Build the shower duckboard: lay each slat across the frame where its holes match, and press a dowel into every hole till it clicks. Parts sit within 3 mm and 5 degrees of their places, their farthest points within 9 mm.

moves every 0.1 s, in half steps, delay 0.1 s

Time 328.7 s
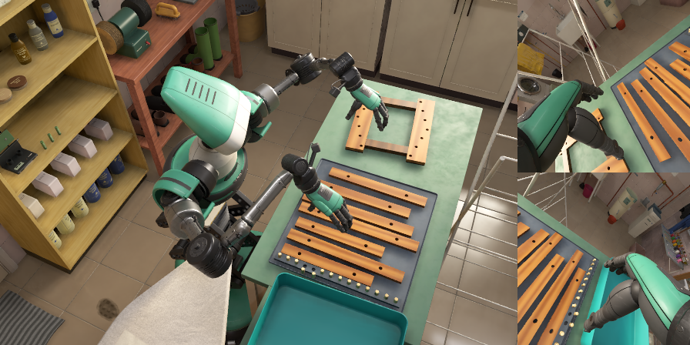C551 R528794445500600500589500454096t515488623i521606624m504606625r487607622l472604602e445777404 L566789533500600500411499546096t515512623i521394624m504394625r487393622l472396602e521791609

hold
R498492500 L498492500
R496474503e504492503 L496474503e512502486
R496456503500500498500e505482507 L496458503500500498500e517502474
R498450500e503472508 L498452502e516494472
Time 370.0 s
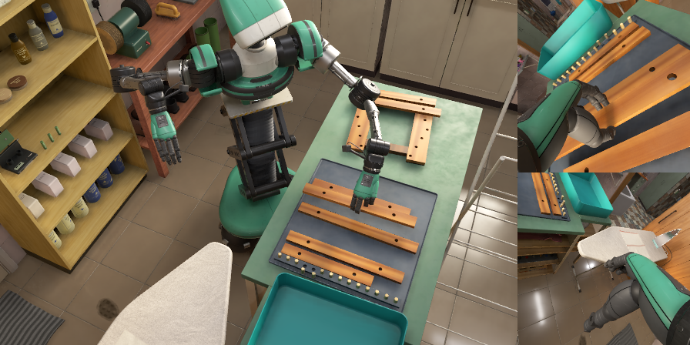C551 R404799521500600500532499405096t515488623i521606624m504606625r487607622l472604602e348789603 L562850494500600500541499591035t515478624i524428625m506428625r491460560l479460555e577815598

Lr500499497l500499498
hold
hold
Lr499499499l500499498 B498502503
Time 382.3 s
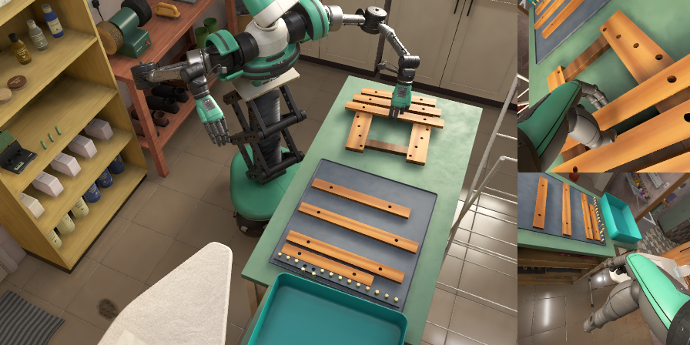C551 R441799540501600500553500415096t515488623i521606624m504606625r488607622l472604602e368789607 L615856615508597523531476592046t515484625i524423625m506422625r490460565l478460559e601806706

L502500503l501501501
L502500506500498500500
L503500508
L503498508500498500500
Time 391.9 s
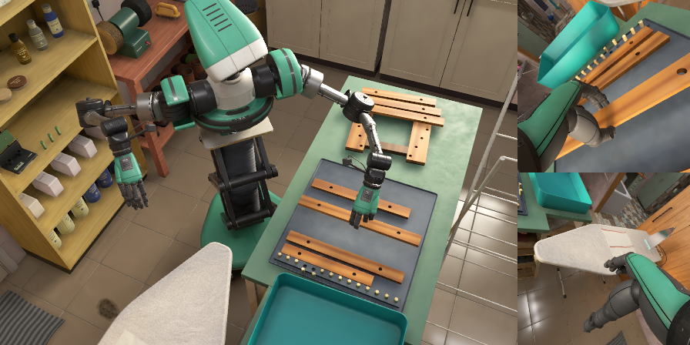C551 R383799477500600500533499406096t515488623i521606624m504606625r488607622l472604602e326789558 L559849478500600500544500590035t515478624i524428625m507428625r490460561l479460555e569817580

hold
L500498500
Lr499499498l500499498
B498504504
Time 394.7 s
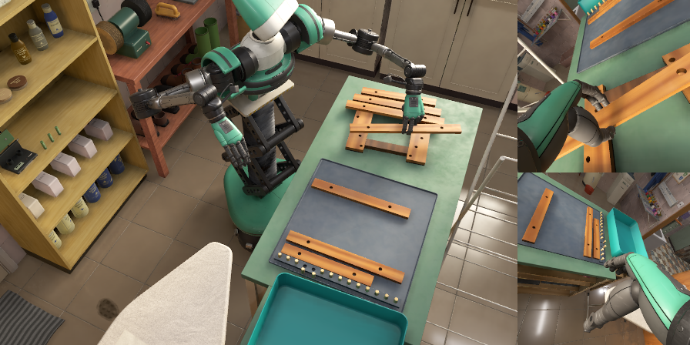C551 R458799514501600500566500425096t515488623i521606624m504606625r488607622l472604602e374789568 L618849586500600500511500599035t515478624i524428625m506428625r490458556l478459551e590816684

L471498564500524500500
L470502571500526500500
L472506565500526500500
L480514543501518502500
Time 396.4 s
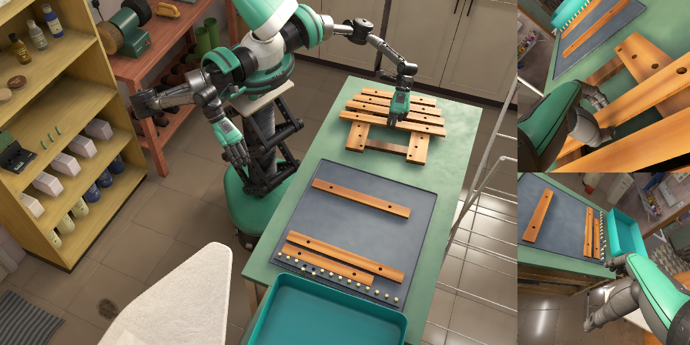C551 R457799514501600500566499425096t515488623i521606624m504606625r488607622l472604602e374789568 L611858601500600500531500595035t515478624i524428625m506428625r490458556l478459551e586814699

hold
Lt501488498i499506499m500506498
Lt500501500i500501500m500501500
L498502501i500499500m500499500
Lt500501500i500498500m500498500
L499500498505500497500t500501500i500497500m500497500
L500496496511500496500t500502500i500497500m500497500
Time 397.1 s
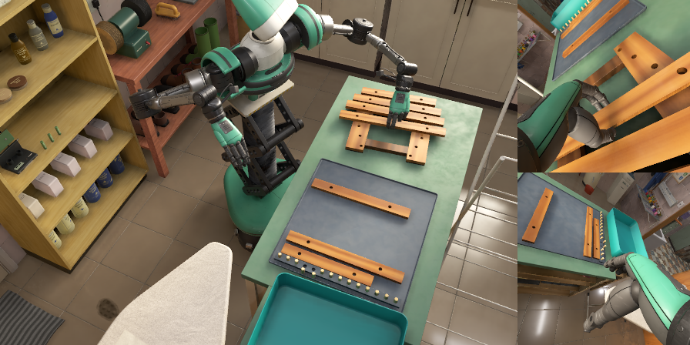C551 R457799514501600500566499425096t515488623i521606624m504606625r488607622l472604602e374789568 L610858601501600501531499595040t515481625i524426625m506426625r490458556l478459551e586815698

L499490494519500494500t500504500i500497500m500497500
L499488494526500493500t500503500
L499490494525500491500r500501502l500501501
L501492497520500491500t501500500r500501504l500501503
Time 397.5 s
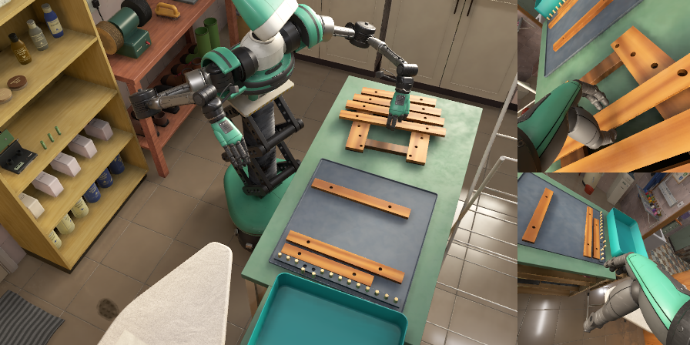C551 R457799514501600500566499425096t515488623i521606624m504606625r488607622l472604602e374789568 L610856600506598517531482593046t515484625i524423625m506423625r490458556l478459551e589815691

L503494505511500496500t500499500r500503505l501502506
L503496510r500501506l500500504
L503500510l500500502
L500500504r500499503l500500502
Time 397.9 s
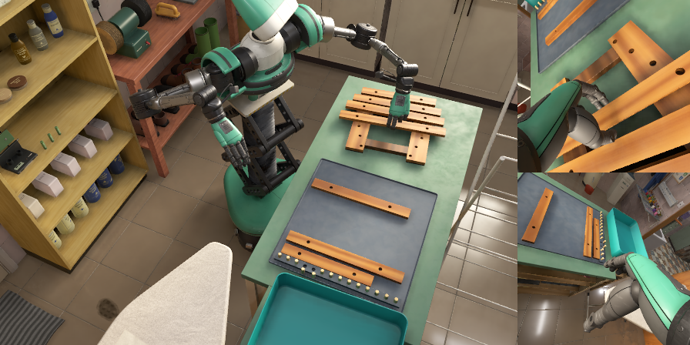C551 R457799514501600500566499425096t515488623i521606624m504606625r488607622l472604602e374789568 L611856602507597522530477592046t515483625i524422625m506422626r490460563l478460556e589815690

Lr500500502
Li500501500m500501500r500500502
L501500502l500500501
L502500504i500502500m500502500
L504500507l501500501
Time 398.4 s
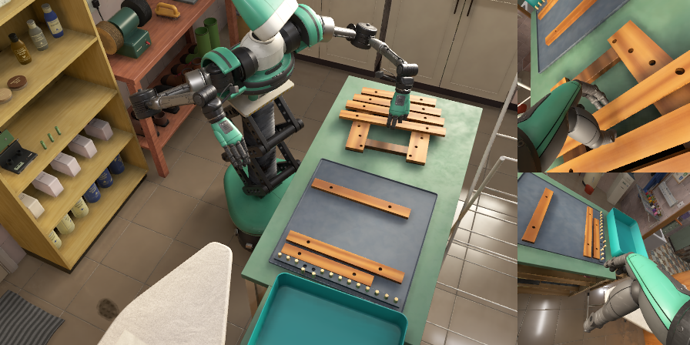C551 R457799514501600500566500425096t515488623i521606624m504606625r488607622l472604602e374789568 L611856602507597522530477592046t515483625i524422625m506422626r490460566l478460558e589814690

L504500507502502499500m500502499
L506500506i499502500
L505500504
L505496504
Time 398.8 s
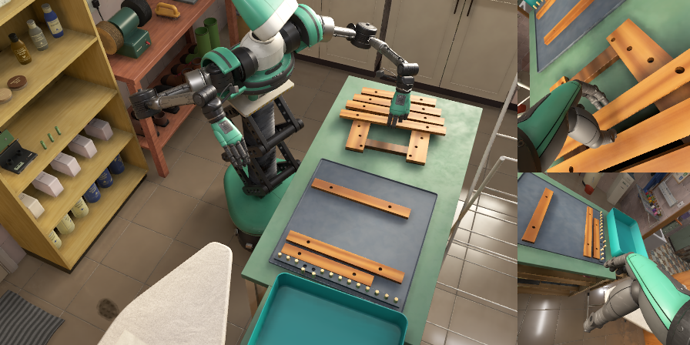C551 R457799514501600500566499425096t515488623i521606624m504606625r488607622l472604602e374789568 L612856603508597523531476592045t515483625i523423626m506423625r490460566l479460559e589814690

L501484502
L499474498496500502500
L498472496489500504500
L499478498481500506500i501499500m500499501
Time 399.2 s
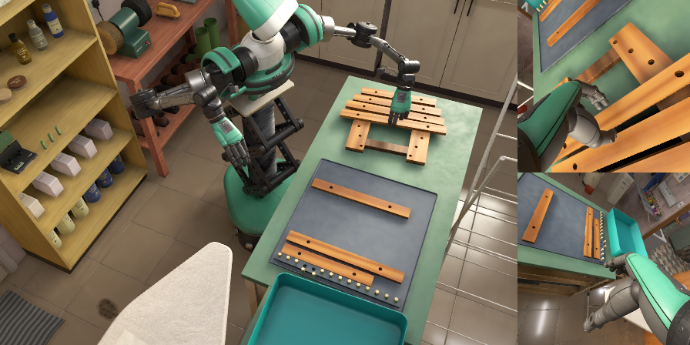C551 R457799514501600500566499425096t515488623i521606624m504606625r488607622l472604602e374789568 L612852603507598519531480593044t515483625i523424626m506424625r490460566l479460559e589813691

L499484498475500509500l500501501
L500488500475500509500
L500492500481500506500
L500494500489500504500
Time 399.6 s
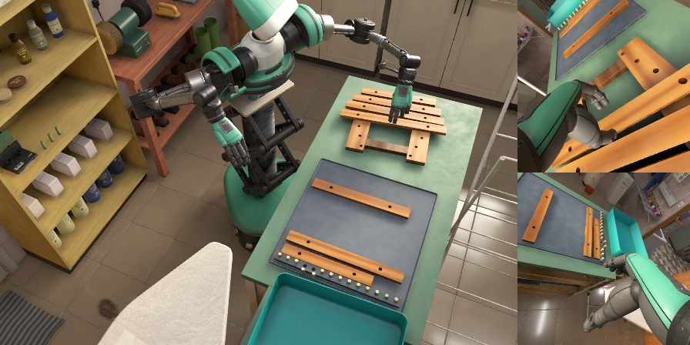C551 R457799514501600500566499425096t515488623i521606624m504606625r488607622l472604602e374789568 L612849602501600503532497595045t515483625i524423626m506423626r490460566l479461560e588812697

L500498500495500503500
hold
hold
L500500500
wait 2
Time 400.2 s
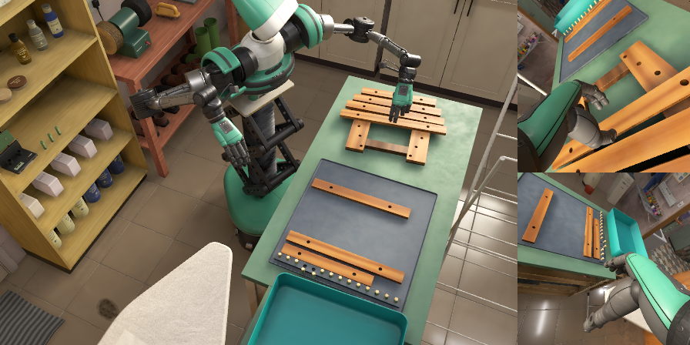C551 R457799514501600500566499425096t515488623i521606624m504606625r488607622l472604602e374789568 L612849602500600501532499595045t515483625i524423626m506423626r490460566l479461560e587812698

hold
L499500498
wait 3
B502498498
B506492494
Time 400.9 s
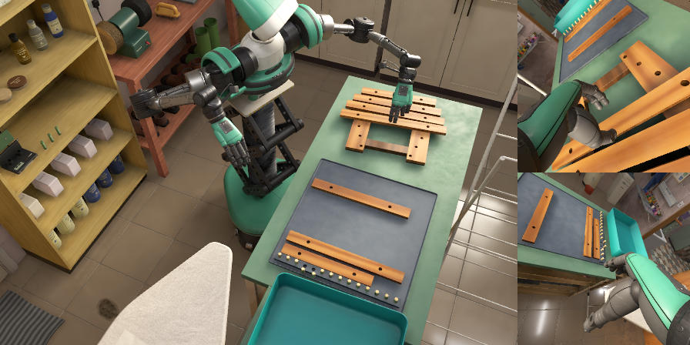C551 R457799514501600500566499425096t515488623i521606624m504606625r488607622l472604602e374789567 L612849601500600500532500595045t515483625i524423626m506423626r490460566l479461560e587812697

L499500498 B511483487
B517473480
B522464473
B527457468
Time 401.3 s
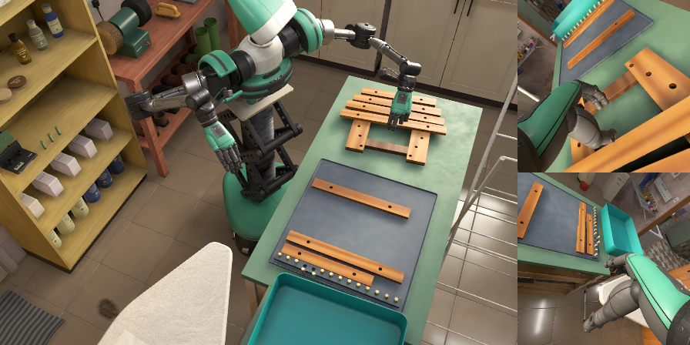C551 R447798504500600499562499422096t515488623i521606624m504606625r488607622l472604602e366789561 L606849583500600500537500593045t515483625i524423626m506423626r490460566l479461560e587812680

B530451464
B533447460
B535443457
B536442456
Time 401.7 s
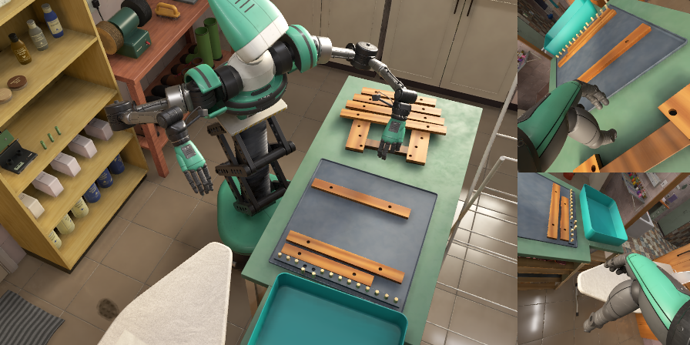C551 R423798483500600500553499415096t515488623i521606624m504606625r488607622l472604602e349789550 L590849543500600500548500588045t515483625i524423626m506423626r490460566l479461560e582812642

B536441456
B535442457
B534445459
B531450462
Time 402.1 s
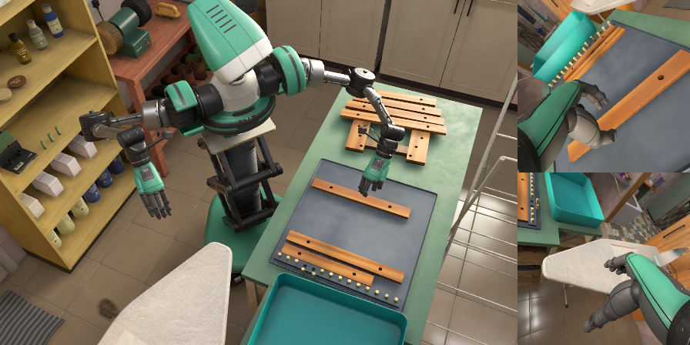C551 R393799463501600500542500409096t515488623i521606624m504606625r488607622l472604602e329789539 L566849502500600501558499581045t515483625i524423626m506423626r490460566l479461560e572812601

B528456466
B523463472
B518472478
B513480484
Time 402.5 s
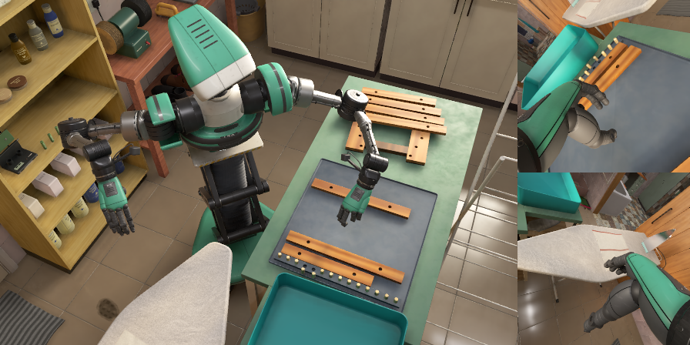C551 R372799452501600500534500406096t515488623i521606624m504606625r488607622l472604602e315789534 L548849476501600501565499576045t515483625i524423626m506423626r490460566l479461560e562812575

B508489491
hold
hold
hold
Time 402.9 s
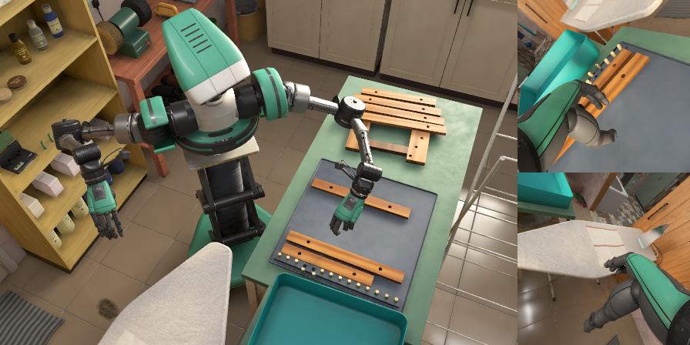C551 R369799451501600500532500405096t515488623i521606624m504606625r488607622l472604602e312789533 L545849472500600501566499575045t515483625i524423626m506423626r490460566l479461560e560812570

hold
hold
hold
hold
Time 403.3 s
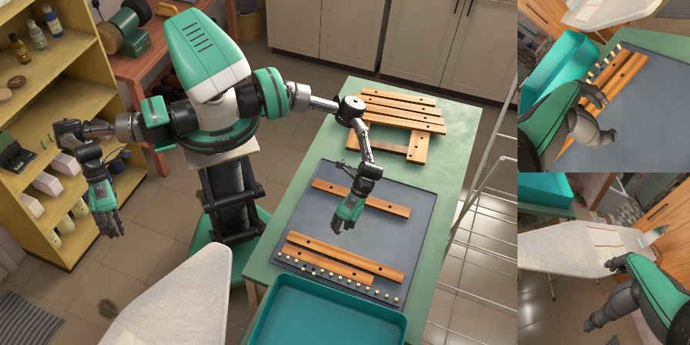C551 R368799451501600500532500405096t515488623i521606624m504606625r488607622l472604602e313789533 L545849472500600501566499575045t515483625i524423626m506423626r490460566l479461560e560812570

hold
L501498486500494500500
L500498464500488500500
L499498440500480500500
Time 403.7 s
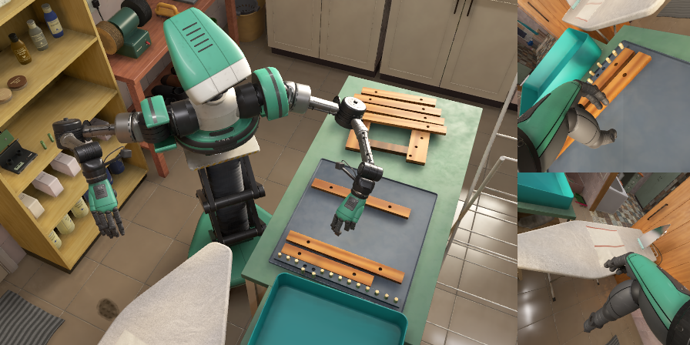C551 R369799451500600500532499405096t515488623i521606624m504606625r488607622l472604602e312789533 L545849469500600501563499578045t515483625i524423626m506423626r490460566l479461560e559814567

L499498425500474500500
L498500419499472502500
L500504426497474500500
L500514452498482499500
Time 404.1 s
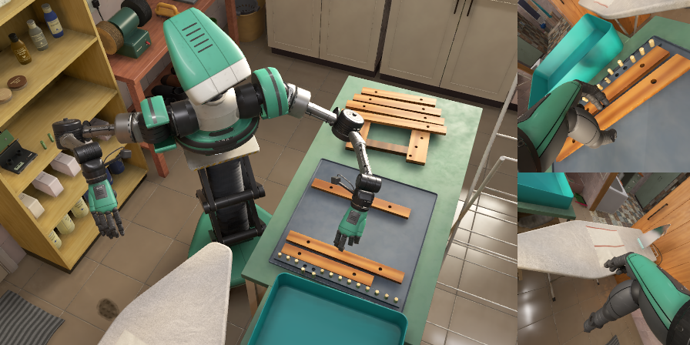C551 R369799451500600500532499405096t515488623i521606624m504606625r488607622l472604602e313789533 L545849453499600501547500588045t515483625i524423626m506423626r490460566l479461560e555817554

L499520476498492499500
L501514493498496499500
hold
hold
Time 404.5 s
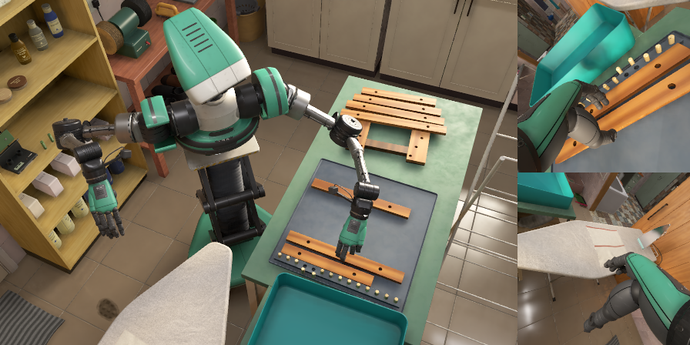C551 R369799451500600500532499405096t515488623i521606624m504606625r488607622l472604602e313789533 L545852450500600500544500590045t515483625i524423626m506423626r490460566l479461560e554819552

hold
L498506499505500497500
L497510498512500494500
L497514498516500492500
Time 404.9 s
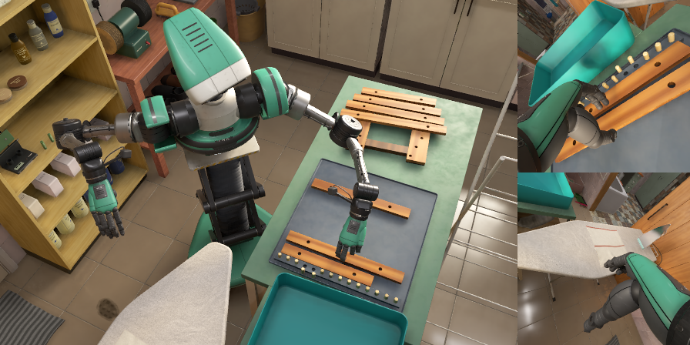C551 R369799451500600500532499405096t515488623i521606624m504606625r488607622l472604602e312789533 L545853450502600504544495590045t515483625i524423626m506423626r490460566l479461560e554819550

L498516499517500491500
L498522499513500493500
L497524500508500496500
L501522506
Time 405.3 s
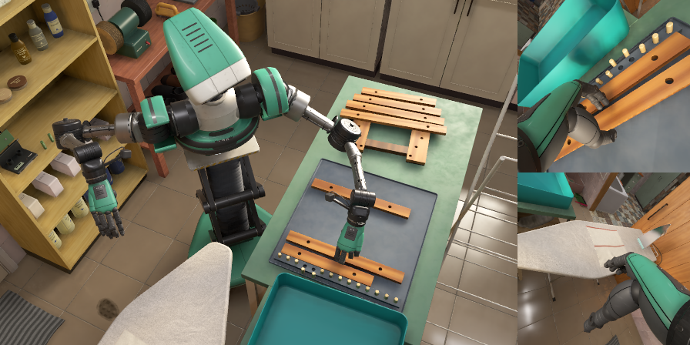C551 R369799451500600500532500405096t515488623i521606624m504606625r488607622l472604602e313789533 L545858450507599514543485589045t515483625i524423626m506423626r490460566l479461560e552818546

L504514511
L507506513
L509504515
L507496511
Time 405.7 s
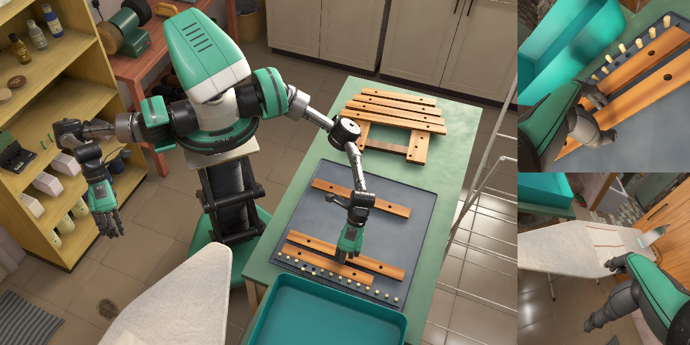C551 R369799451501600500532499405096t515488623i521606624m504606625r488607622l472604602e312789533 L546859452507599514543485589045t515483625i524423625m506423625r490460566l479461560e553819548

L503486505i499500500
L502472501
L500466500
L499476502
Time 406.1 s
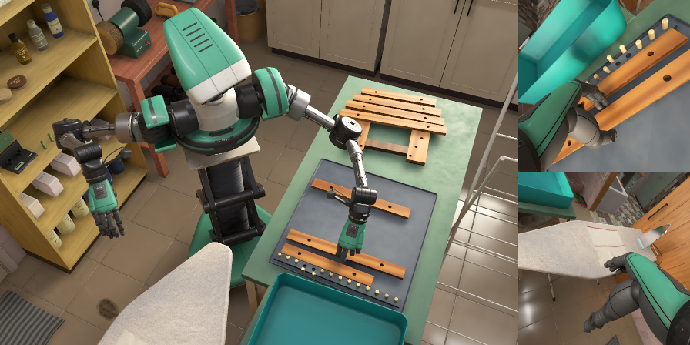C551 R369799451500600500532500405096t515488623i521606624m504606625r488607622l472604602e313789533 L546855453507599514543484589045t515483625i523423625m506423626r490460566l479461560e554817548

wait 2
Li501500500
hold
L501506498495500503500
L501510498488498506500
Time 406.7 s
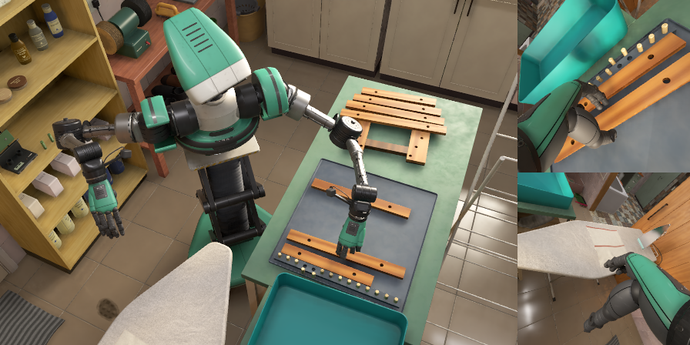C551 R369799451500600500532499405096t515488623i521606624m504606625r488607622l472604602e313789533 L546853453507599514543485589045t515483625i524423625m506423626r490460566l479461560e554817549

L501516498484496508500
L501518498483496509500
L500526500487496507500
L500532500492498504500
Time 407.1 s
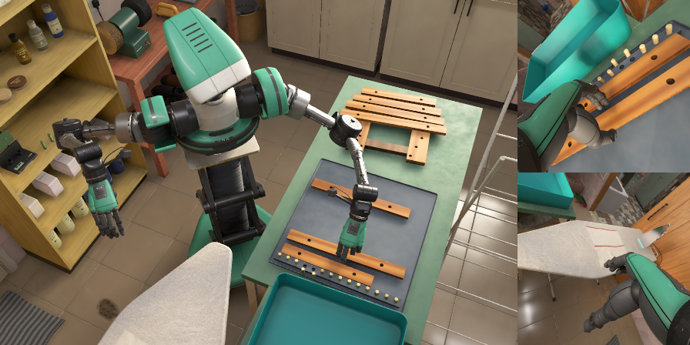C551 R369799451500600500532499405096t515488623i521606624m504606625r488607622l472604602e313789533 L546857452501600503541497591045t515483625i524423625m506423626r490460566l479461560e554820555

L498530499
L498522499
L500512500
hold
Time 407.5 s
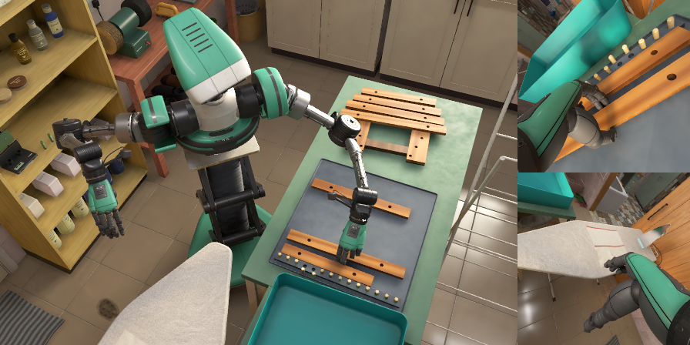C551 R369799451501600500532499405096t515488623i521606624m504606625r488607622l472604602e313789533 L546862452500600500541500591045t515483625i524423625m507423625r490460566l479461560e554822556

hold
hold
L502502501t500494500i500505500m500505500
L502500501
Lt500494500i500505500m500505500
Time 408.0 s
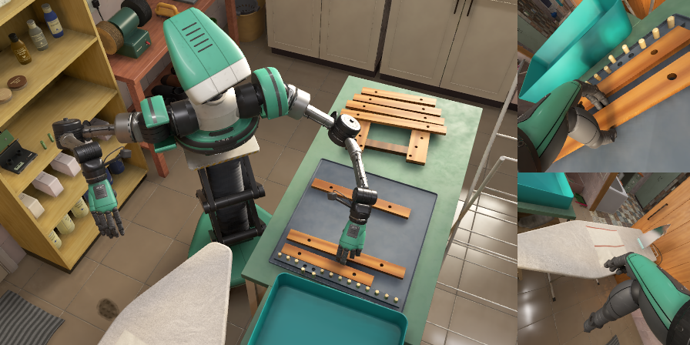C551 R369799451500600500532499405096t515488623i521606624m504606625r488607622l472604602e312789533 L546862452500600500541501591040t515481625i524426626m506425625r490460566l479461560e554822556

L500498500t500499500i500501500m500501500
Lt501491498i499504499m500504499r500500499l500499499
L500496500t502482495i499509498m499508497r500500497l501500498
L500486500t502476493i498512497m499511496l501500497
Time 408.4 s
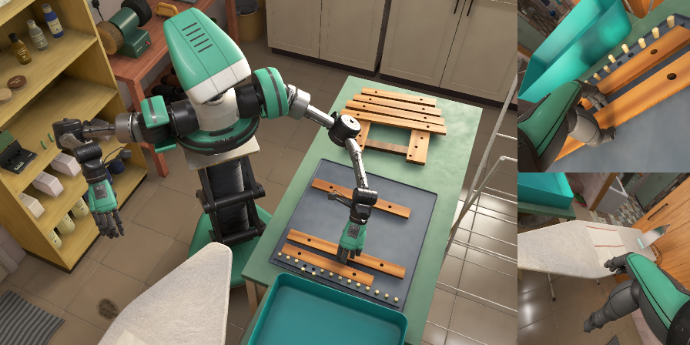C551 R369799451500600500532499405096t515488623i521606624m504606625r488607622l472604602e313789533 L546862452500600501541500591036t515478624i524427625m506427625r490460565l479461559e554822555

L500472500r500500497l501500497
L500454500i499513497m500512496r500500497
L499444502r500500497l500500498
L500446500r500500497l500500498e510478497
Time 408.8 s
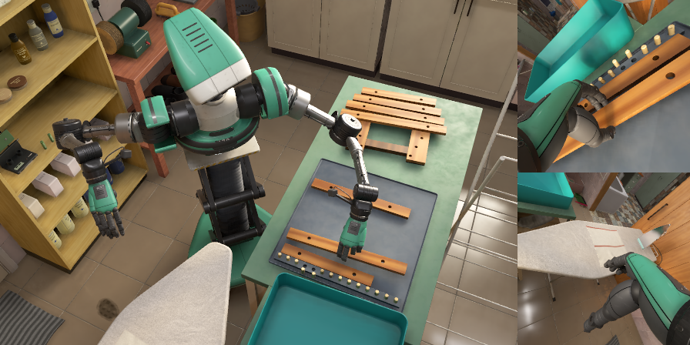C551 R369799451500600500532499405096t515488623i521606624m504606625r488607622l472604602e313789533 L546854452500600500541500591035t515478624i524428625m506428625r490460561l479461555e555819555

L500458500
L500476500r500499497l500499498
hold
hold
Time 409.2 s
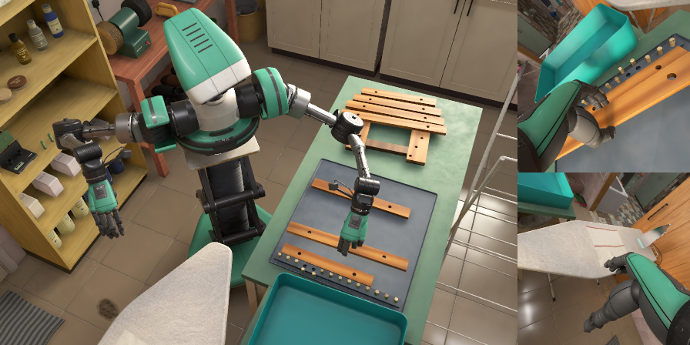C551 R369799451500600500532500405096t515488623i521606624m504606625r488607622l472604602e313789533 L546849452500600501541500591035t515478624i524428625m506428625r490459558l479460553e556817554

Lr499499498l500499499
hold
B498503503
Lr500498499l500499499 B494509509
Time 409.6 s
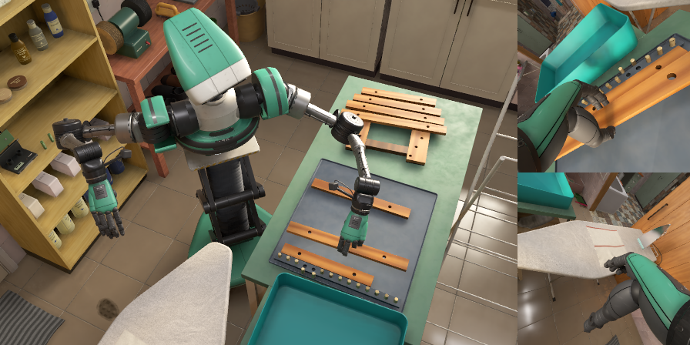C551 R369799451501600500532500405096t515488623i521606624m504606625r488607622l472604602e313789533 L546849452500600501541500591035t515478624i524428625m506428625r490458556l478459552e556817555

B489516517
B484523523
B480528529
B476533533
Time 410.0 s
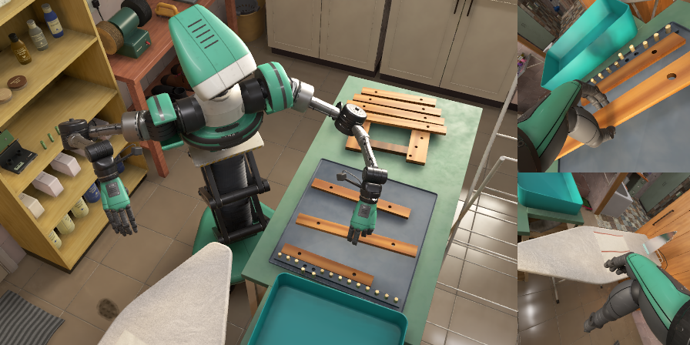C551 R383799455501600500538500408096t515488623i521606624m504606625r488607622l472604602e321789534 L560849468500600501535499594035t515478624i524428625m506428625r490457556l478458551e563817571

B473537538
B471540541
B470541543
L500498503 B469542543
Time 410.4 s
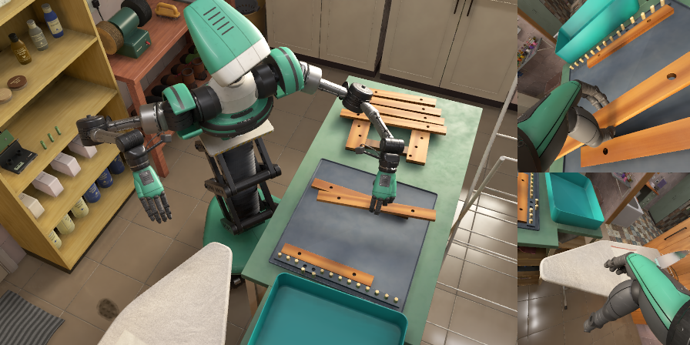C551 R407799467500600500549500413096t515488623i521606624m504606625r488607622l472604602e337789538 L582849500500600500524500597035t515478624i524428625m506428625r490457556l478458551e572817603

B469542544
B470541543
B472538540
B474535536
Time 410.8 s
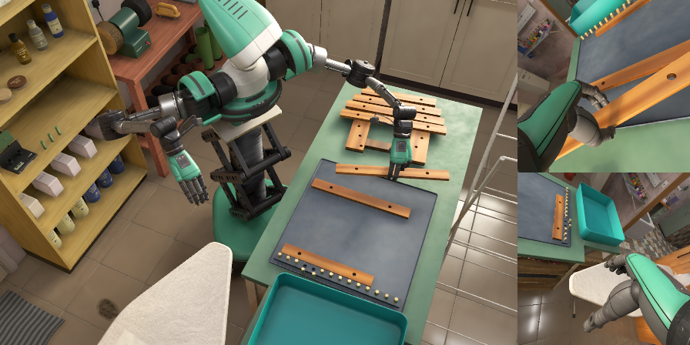C551 R432798483500600500559500420096t515488623i521606624m504606625r488607622l472604602e353789543 L600849537499600500511500599035t515478624i524428625m506428625r490457556l478458551e579817637

B478531532
B482526527
B486520521
B490514514
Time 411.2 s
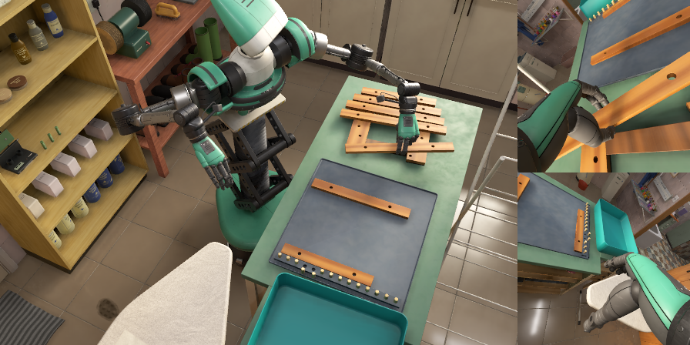C551 R447798494500600500566499425096t515488623i521606624m504606625r488607622l472604602e363789548 L610849562499600500503500600035t515478624i524428625m506428625r490457556l478458551e580817660

B495507507
hold
hold
hold
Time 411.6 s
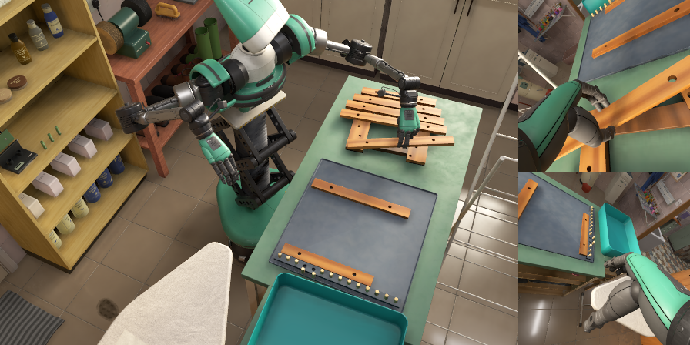C551 R449799495501600500567500425096t515488623i521606624m504606625r488607622l472604602e365789549 L611849566500600500502500600035t515478624i524428625m506428625r490457556l478458551e580817664

hold
hold
L496498518500506500500
L492498536500514500500
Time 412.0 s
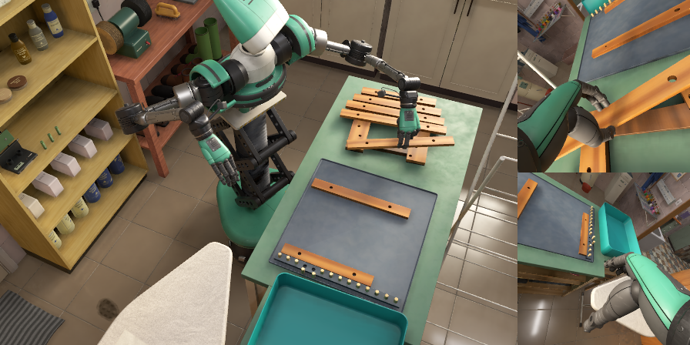C551 R449799496501600500567499425096t515488623i521606624m504606625r488607622l472604602e365789549 L611849567500600500504500600035t515478624i524428625m506428625r490457556l478458551e580817665

L487496559500522500500
L485496577500528500500
L484500584499532498500
L484506579500530500500
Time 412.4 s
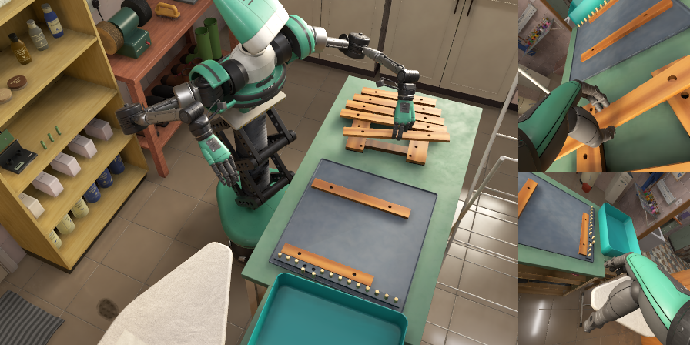C551 R449799495501600500567500425096t515488623i521606624m504606625r488607622l472604602e365789549 L608849581501600500522500598035t515478624i524428625m506428625r490457556l478458551e579814677

L489514556500522500500
L495520528501512502500
L499516510
hold
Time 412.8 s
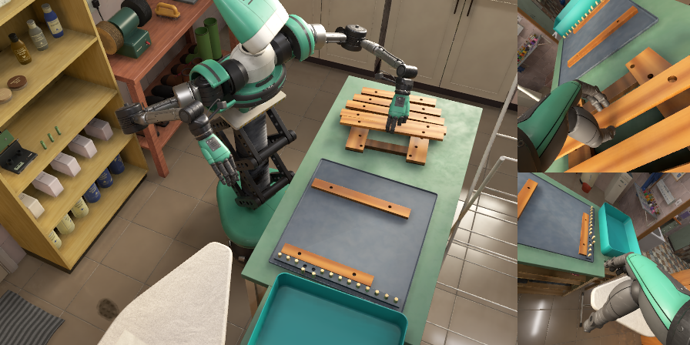C551 R449799496501600500567500425096t515488623i521606624m504606625r488607622l472604602e365789549 L607852589500600500532500595035t515478624i524428625m506428625r490457556l478458551e577812683

hold
Lt501477494
L498500501
L496510497
L496520497
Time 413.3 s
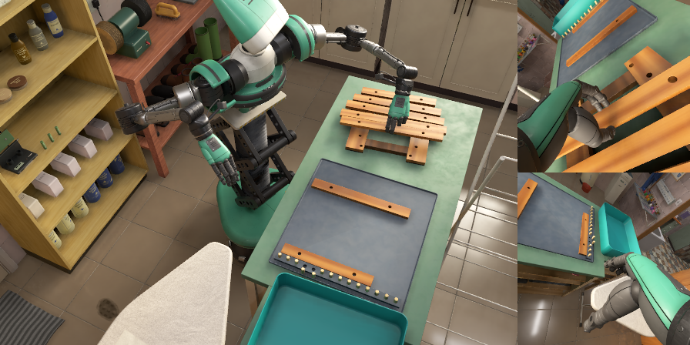C551 R449799496501600500567499425096t515488623i521606624m504606625r488607622l472604602e365789549 L607853589500600500532500595035t514478624i524428625m506428625r490457556l478458551e577812683

L496522497500498500500
L497518499
L497514499
L499510498
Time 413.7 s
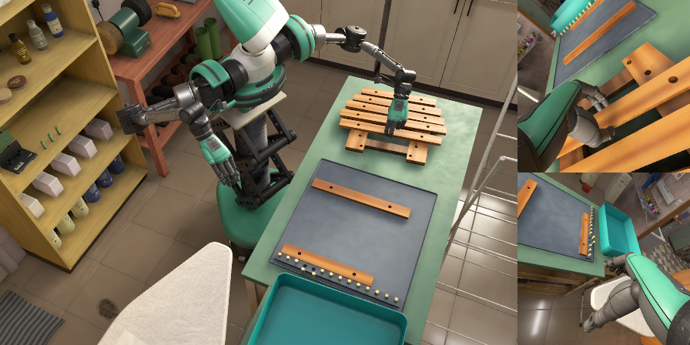C551 R449799496501600500567500425096t515488623i521606624m504606625r488607622l472604602e365789549 L606857588500600500531500595035t514478624i524428625m506428625r490457556l478458551e576813683

L500508500
hold
hold
Lt501488498i499506499m500506499
L500506500t501500500i500501500m500501500
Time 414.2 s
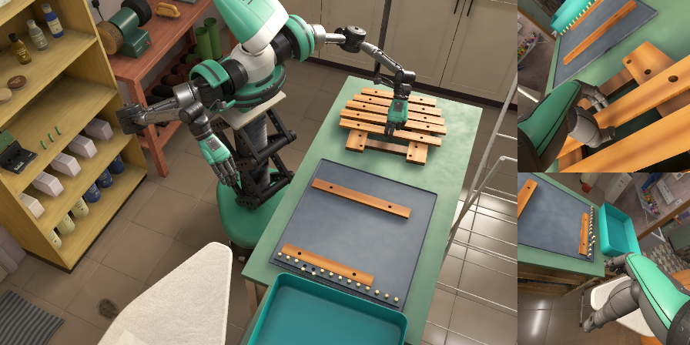C551 R448799496501600500567499425096t515488623i521606624m504606625r488607622l472604602e365789549 L606857588500600500531500595036t514479624i524428625m507428625r490457556l478458551e576813683

Lt500501500i500499500m500499500
Lt500501500i500498500m500498500
L498502501506500499500t500501500i500497500m500497500
L499498498512500496500t500502500i500497500m500497500
L499490494519500494500t500503500i500497500m500497500
